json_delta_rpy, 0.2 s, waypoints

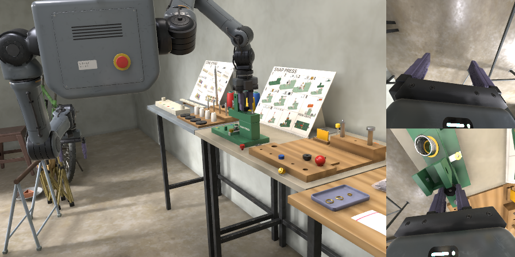R 260 -535 950, -1 0 -100, 1 -100 0, 27. L 469 219 759, 0 0 -100, 0 100 0, 94. Base. Camera -1126 -71 1268, 95 -16 -26, -19 -98 -7

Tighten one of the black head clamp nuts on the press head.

{"right": {"position": {"x": 0.1, "y": 3.9, "z": 0.0}, "rotation": {"roll": 0.5, "pitch": 0.2, "yaw": -16.7}, "grip": 0.00}, "left": {"position": {"x": -0.1, "y": 1.2, "z": 0.2}}, "base": {"forward": -0.1, "left": 0.0, "turn_left": 0.0}}
